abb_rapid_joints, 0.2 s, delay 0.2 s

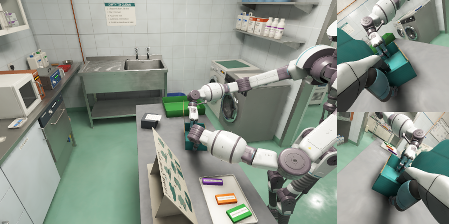R joints 59 34 -55 69 97 -67 -71, 738 -138 20, 3 12 -99, 5 99 13, 4, tips 22 50 151, 30 73 153, 6 75 154. L joints 58 29 -55 72 90 -65 -63, 739 76 22, 4 -10 -99, -8 99 -11, 23, tips 22 -44 151, 30 -87 155, 6 -88 155. Torso joints 562. Base. Camera 823 1062 843, 7 -87 -50, -100 -9 1
T_ROB_R: MoveAbsJ [58.8,33.5,-55.5,69.3,97.3,-66.8,-70.8], vmax, fine, tool0;
T_ROB_R: g_MoveTo 4.0;
T_ROB_R: Set_thumb [22.3,49.7,150.9];
T_ROB_R: Set_index [30.2,73.0,153.0];
T_ROB_R: Set_middle [6.5,75.2,154.0];
T_ROB_L: MoveAbsJ [58.1,29.4,-54.7,71.7,90.3,-65.0,-63.0], vmax, fine, tool0;
T_ROB_L: g_MoveTo 23.3;
T_ROB_L: Set_thumb [22.3,-43.6,150.6];
T_ROB_L: Set_index [30.0,-86.7,154.6];
T_ROB_L: Set_middle [5.9,-87.9,154.9];
Set_torso [562.5];
Set_base [0.0,0.0,0.0];

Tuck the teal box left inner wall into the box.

T_ROB_R: MoveAbsJ [58.8,33.1,-55.9,68.4,96.7,-66.5,-71.2], vmax, fine, tool0;
T_ROB_R: g_MoveTo 0.0;
T_ROB_R: Set_thumb [24.5,68.0,142.9];
T_ROB_R: Set_index [29.5,60.3,148.2];
T_ROB_R: Set_middle [6.6,66.6,150.3];
T_ROB_L: MoveAbsJ [57.9,29.1,-54.5,70.4,90.2,-64.9,-64.1], vmax, fine, tool0;
T_ROB_L: g_MoveTo 7.8;
T_ROB_L: Set_thumb [23.4,-51.6,148.3];
T_ROB_L: Set_index [30.0,-72.9,151.2];
T_ROB_L: Set_middle [5.9,-78.9,151.9];
Set_torso [561.1];
